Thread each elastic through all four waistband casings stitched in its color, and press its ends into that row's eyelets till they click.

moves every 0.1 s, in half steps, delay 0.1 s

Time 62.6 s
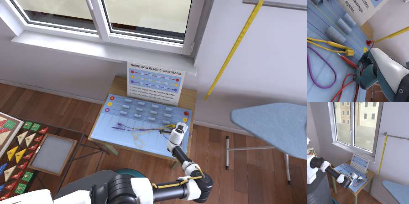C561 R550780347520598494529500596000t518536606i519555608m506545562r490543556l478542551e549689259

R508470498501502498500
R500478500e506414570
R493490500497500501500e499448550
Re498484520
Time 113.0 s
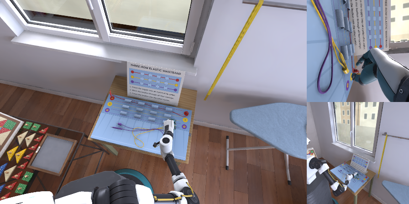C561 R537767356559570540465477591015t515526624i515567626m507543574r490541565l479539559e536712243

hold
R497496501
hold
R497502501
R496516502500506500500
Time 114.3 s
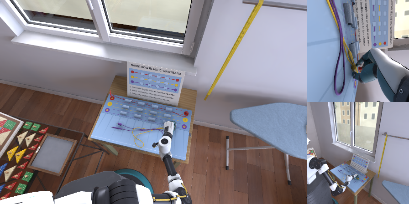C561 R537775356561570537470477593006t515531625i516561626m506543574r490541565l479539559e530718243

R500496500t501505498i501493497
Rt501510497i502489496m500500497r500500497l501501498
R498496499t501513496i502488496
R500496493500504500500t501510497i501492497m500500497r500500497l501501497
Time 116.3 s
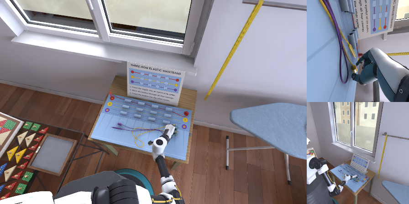C561 R540775347569570516500477597015t515526624i515568626m507543572r490540562l479539557e523723241

R498496499t500501500m500500502r500500502
R498494499r500500502l500500501
R497492501498500499500
R496488502491500499500
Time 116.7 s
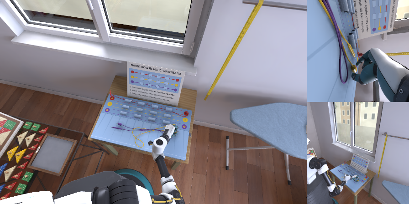C561 R540775347569570516500477597014t515526624i515568626m506543574r490540565l479539559e523723240

R495484504484500500500
R494482506479500500500
R493480505477500500500
R493482505478500499500
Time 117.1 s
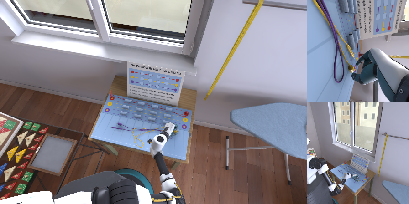C561 R540772347569572508500489599014t515527624i515568626m506543574r490540565l479539559e523723243

R494486503482500499500
R495490501
hold
hold
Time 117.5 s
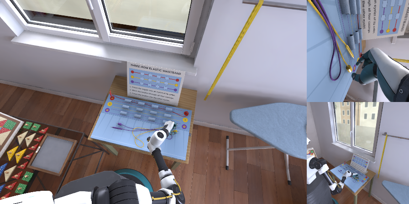C561 R539770348569572500500500600014t515527624i515568626m506543574r490540565l479539559e523723246

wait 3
R500498500
hold
hold
R498506499500506500500
R497514498500510500500
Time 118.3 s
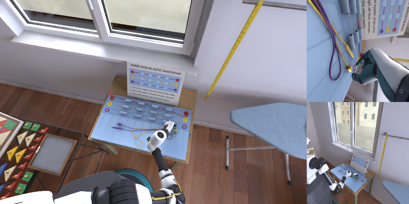C561 R539770348570572500500499600014t515527624i515568626m506543574r490540565l479539559e522724247

R496520500
R496524500t500505500i500494500
R498520499
R498512499t500505500i500494500
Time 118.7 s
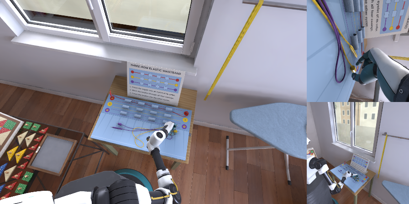C561 R539775347569572497504500600012t515528624i515567626m506543574r490540565l479539559e519726247

R498506499t500504500i501493500
R498504499t500499500i501493500
R498502499t501509497i501489496m500500499l500500499
Rt503521492i504480491m500500497r500501498l500500497
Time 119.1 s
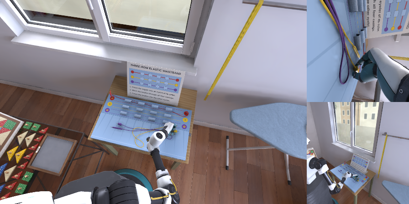C561 R539776348570572498504499600006t515531625i515561627m506543574r490540565l479539559e518727247

Rt504530488i505474487r500500497l501500497
Rt503528489m500500497
R499496497i504473487m500500497r500500497l501501498
R499486497m500500497r500500497l501501498
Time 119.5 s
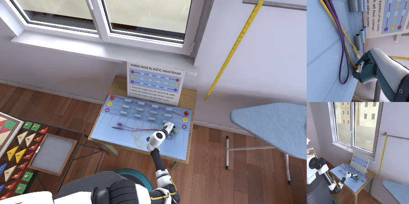C561 R539776348570572498504499600003t515533624i516559625m506543571r490540563l479539556e518727247

R498470499t503524491i503476490m500500497l500500498
R497456501t503516495i501484494m500500497r500500497l500500498
R497442501t503512496i499488495m500500497l500500498
R497432501m500500497r500501497l500501498
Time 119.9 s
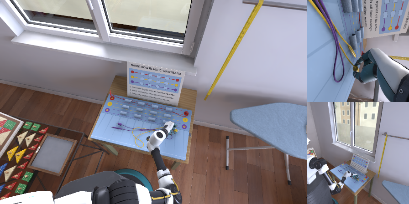C561 R539771347569572498504499600004t514533624i519559626m506544567r491540560l479540554e521725247

R491426499499502497500m500500497
R485420498m500501498l500501499
R479410500500502496500t502514496i502486496m500501498r499501499l500501499
R479398500501502494500t502517495i503483494m500501499
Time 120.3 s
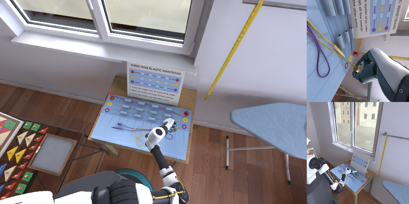C561 R537754347570571497505499600005t516533624i516560625m506544564r491541557l479541552e529719250

R478394499503502495500t502519493i503480492r499501499
R478394499503502495500t502522492i504478491r500502499
R477394500503502495500t503525490i505475489
R477394500503502495500t503527489i505473488
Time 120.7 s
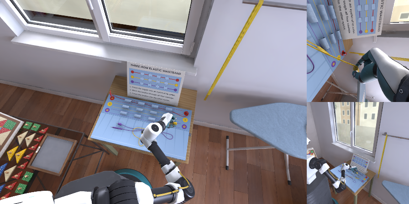C561 R533734347573569498506497600004t516533624i516560625m506545563r490542556l478542551e534714255

R478404499
R482422499502500497500
R489454498t503524491i504476490
R494482499t501515495i502484494
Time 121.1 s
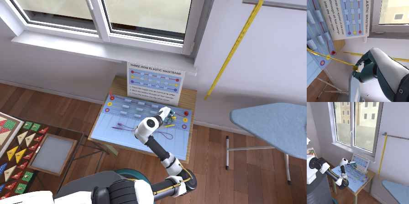C561 R529713347574567500506494600004t516533624i516559626m506545563r490543556l478542551e536709264

Rt501512497i502488496
Rt501512496
hold
hold
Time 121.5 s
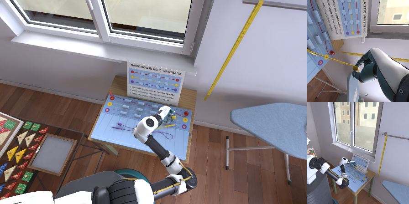C561 R529712346575567499506494600005t516532624i516560626m506545563r490543556l478542551e536709265

R495498501
R494498503
hold
hold
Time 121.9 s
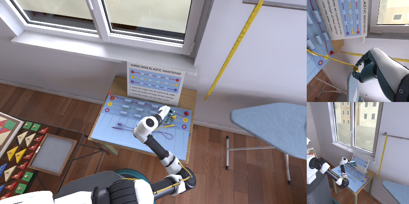C561 R529712347575567499506494600005t516532624i516560626m506545563r490543556l478542551e535711265

R496498500
hold
hold
hold
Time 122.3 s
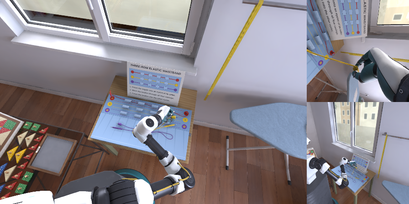C561 R529713347575567499506494600005t516532624i516560626m506545563r490543556l478542551e534712265

hold
R493486500501500498500
R487470502504500498500
R477448503507500495500
R472428505509500492500
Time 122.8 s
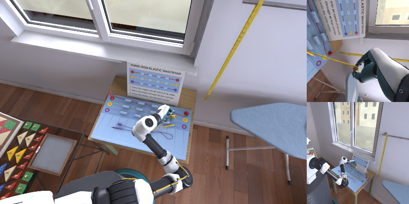C561 R528709347575566500506493600005t516532624i516560626m506545563r490543556l478542551e532713266

R466410506512502491500t501514496i502486495
R464398507512502491500t501517495i502483494
R462392506512500491500t502520493i503480492
R462392506512500491500t502522492i504478491
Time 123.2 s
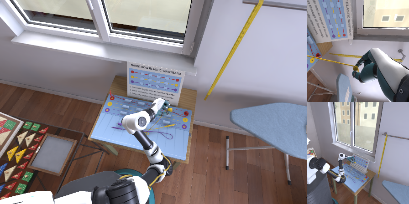C561 R520686349580560507505482598005t516533624i516560626m506545563r490543556l478542551e504723286

R463390504511502493500t503525490i505475489
R466390503508502493500t503527488i505473487
R469390501507500495500t502520493i504480492
R471388497506500497500t501516494i503482493
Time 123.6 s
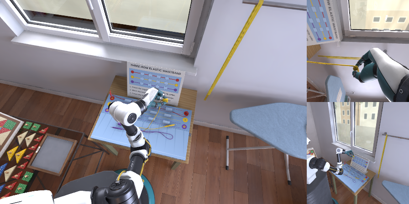C561 R513663350582556510505475597004t516533624i517560626m506545563r490543556l478542551e479714307

R473388494506500497500t501511496i501487495
R473388494
R473386494504500498500
R474388492504500498500t502513496i502488496
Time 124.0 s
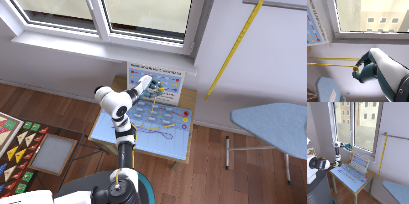C561 R507639350583555512505472596005t515532624i516559625m506545563r490543556l478542551e462692321

R474390492504498498500
R474388492505498499500
R474386492505498499500
R476390493504498498500
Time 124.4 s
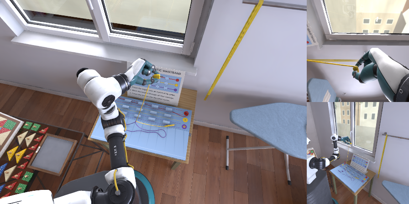C561 R503618349583554514504469595005t516532624i516560625m506545563r490543556l478542551e454674326

R478400494
R481416493503498499500t501514496i502486495
R486438496t501513497i502488496
R490460497
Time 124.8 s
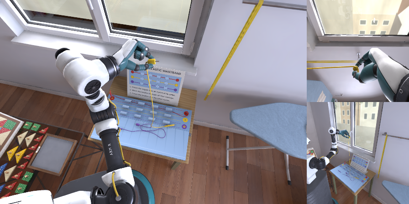C561 R498597348583553516503468595005t516532624i516560625m506545563r490543556l478542551e448651326

R495480497501500498500
Rt501513496
hold
hold
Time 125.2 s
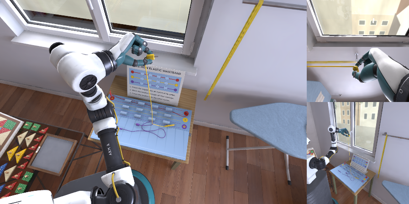C561 R498595349583553516502468595005t516532624i517560625m506545563r490543556l478542551e447649326

hold
R499496495
R500496493
R501496491
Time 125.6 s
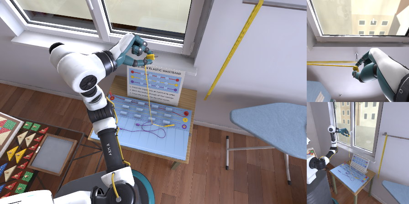C561 R498595348584553516502468595005t516532624i516560625m506545563r490543556l478542551e447649326

hold
hold
hold
hold
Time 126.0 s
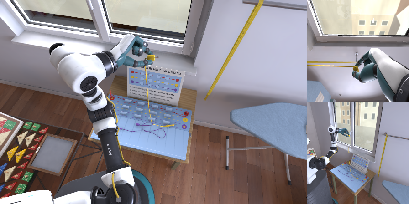C561 R498595348583553516502468595005t516532624i516560625m506545563r490543556l478542551e447649326

hold
hold
R492490491
R485480482500502500500
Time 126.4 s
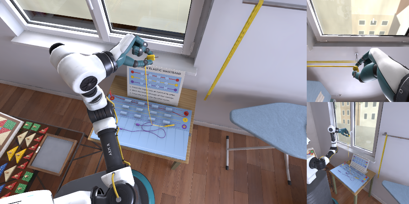C561 R498595348583553516502468595005t516532624i516560625m506545563r490543556l478542551e447649325

R474468469500506500500
R464456458498508499500
R454444448498512499500
R449436441498514499500
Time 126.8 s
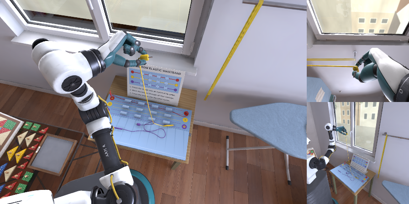C561 R491586340584553510508468595005t516532624i516560625m506545563r490543556l478542551e440640321

R450432439500514500500t502514495i501486495
R459432444500514500500t502513496i501487496
R481436457498512499500
R508440470498512499500t502516495i503485494
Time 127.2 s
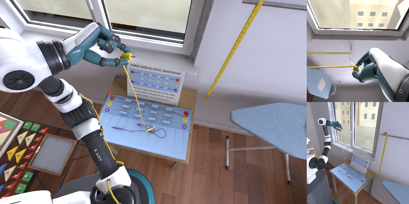C561 R483574329585552503516469594005t516533624i516560626m506545563r490543556l478542551e435630315

R539448488499512497500t501513496i502486495
R561456503499510497500i502487495
R567462511499508497500i502488496
R561468510500506496500t501514496i502486496
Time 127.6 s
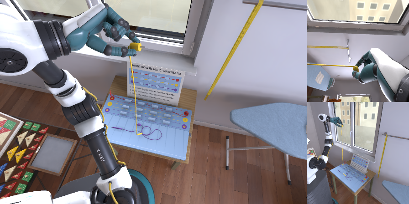C561 R495563328586551494525470592005t516532624i516560625m506545563r490543556l478542551e445618315

R543478506502504497500t502517494i503483494
R524484502t501515495i502485494
R510490499501502498500t501512496i502487495
hold
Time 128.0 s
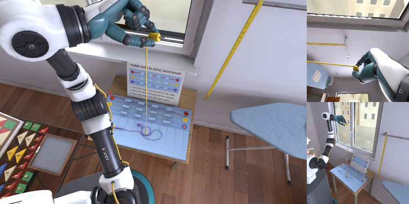C561 R501560330586550493526469591005t516533624i516560625m506545563r490543556l478542551e449616316

hold
hold
hold
hold
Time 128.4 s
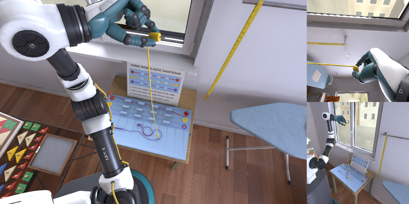C561 R502560330586550492526469591005t516532624i516560625m506545563r490543556l478542551e450616316

hold
hold
hold
hold
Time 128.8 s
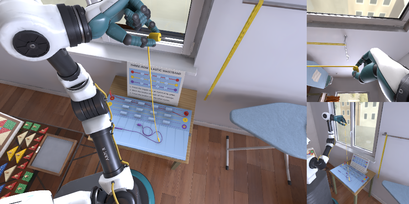C561 R502560330586550492526469591005t516532624i516560625m506545563r490543556l478542551e450616316

hold
hold
hold
hold
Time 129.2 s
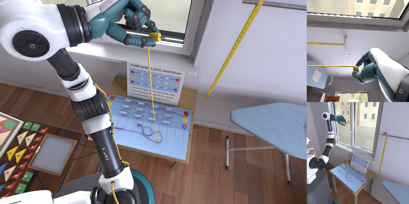C561 R502560330586550492526469591005t516532624i516560625m506545563r490543556l478542551e450616316

Rt500513496
hold
hold
hold
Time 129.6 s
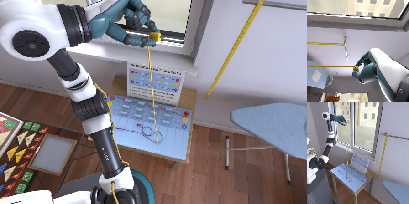C561 R502560330586550492526469591005t515532624i516560625m506545563r490543556l478542551e450616316

hold
hold
hold
hold
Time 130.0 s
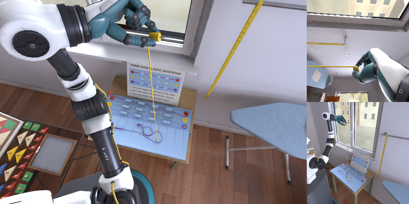C561 R502560330586550492526469591005t515532624i516560625m506545563r490543556l478542551e450616316

hold
hold
hold
hold
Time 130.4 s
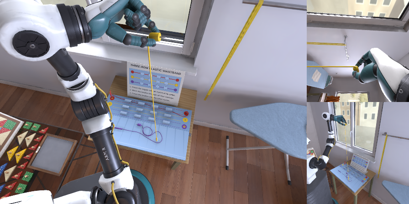C561 R502560330586550492526469591005t515532624i516560625m506545563r490543556l478542551e450616316

hold
hold
hold
hold
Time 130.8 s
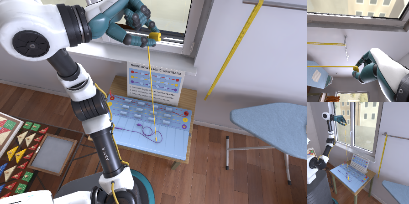C561 R502560330586550492526469591005t515532624i516560625m506545563r490543556l478542551e450616316

hold
hold
hold
hold
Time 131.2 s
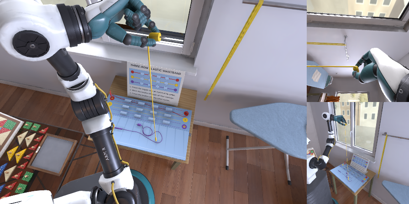C561 R502560330586550492526469591005t515532624i516560625m506545563r490543556l478542551e450616316

hold
hold
hold
hold
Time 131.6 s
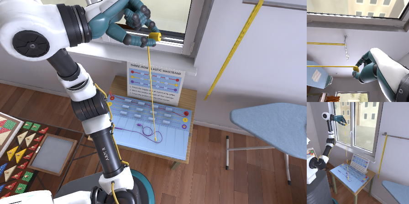C561 R502560330586550492526469591005t515532624i516560625m506545563r490543556l478542551e450616316

hold
hold
R507502495
R519508495500502500500
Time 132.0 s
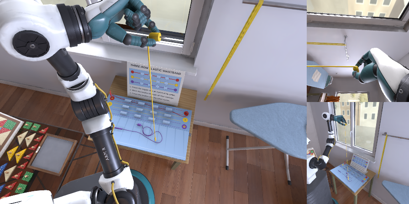C561 R502560330586550492526469591005t515532624i516560625m506545563r490543556l478542551e450616316

R540518495500504500500
R557530494499506502500
R574540492497508501500
R585544489497510501500
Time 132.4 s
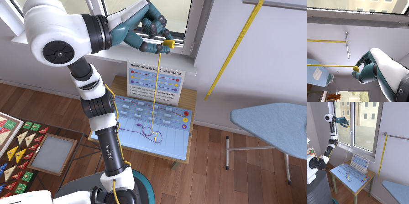C561 R514567329586550488530470590005t515532624i516560625m506545563r490543556l478542551e458622322

R589542489499510502500
R590538487500510500500
R594532485498510499500t500513496
R595526483498508499500
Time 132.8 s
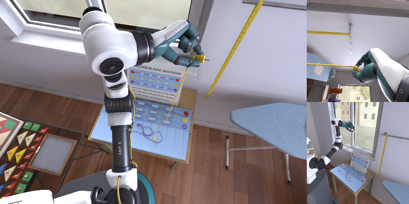C561 R532575327584550482536471588005t515532624i516560625m506545563r490543556l478542551e470628326

R598520483498508499500i502487496
R600520484498508499500
R594522485498506499500t501514496i502486495
R584526486499506497500t502517495i503483494
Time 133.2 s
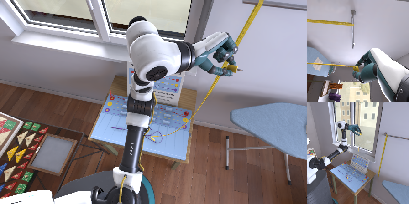C561 R554581324583550476542472587005t514533624i516560626m506545563r490543556l478542551e489633327

R562536489498508499500t502515496i503485495
R534548494498508499500t501512497i502487496
R506554501500506500500t501512496
R489552503500506500500
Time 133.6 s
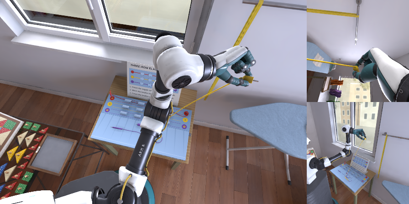C561 R566591323582549471546473585005t515533624i516560626m506545563r490543556l478542551e505644324

R483540502497504501500t502514496i503485495
R487526499t502517494i503483493
R492510498t502515495i503485494
Rt501512496i501487495
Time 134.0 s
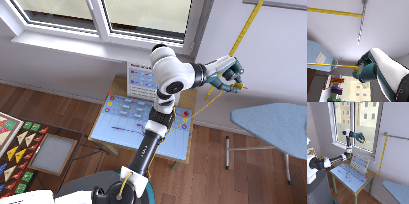C561 R563599324582548468548474584005t515533624i516560625m506545563r490543556l478542551e510655323

hold
Rt502512496i501487496
Rt502513496
hold
